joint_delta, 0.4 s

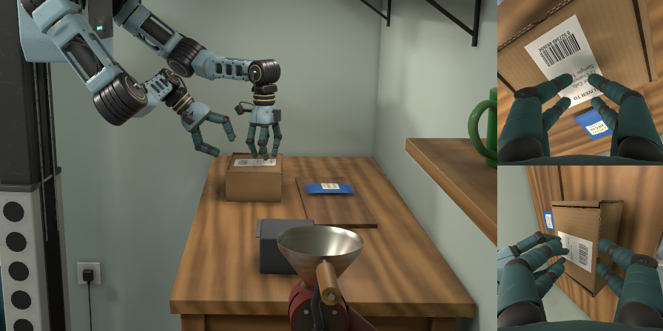R joints 37 13 -86 104 -7 -90 -95, 424 37 142, 71 2 -71, -71 -2 -71, 44, tips 18 -30 131, 19 30 131, -19 30 131, -19 -30 131. L joints 48 11 -55 64 -138 90 104, 533 82 111, 1 0 -100, 44 90 1, 18, tips 19 17 131, 19 -17 131, -19 -21 132, -19 24 133. Torso joints 895. Base. Camera 654 -1688 524, -9 97 -25, 100 9 0

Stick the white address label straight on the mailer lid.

R507700533706537492478501t500500500i500500500m500500500r500499500 L434551488633489522562499t500500500i500500500m500503499r500494498 B500500500
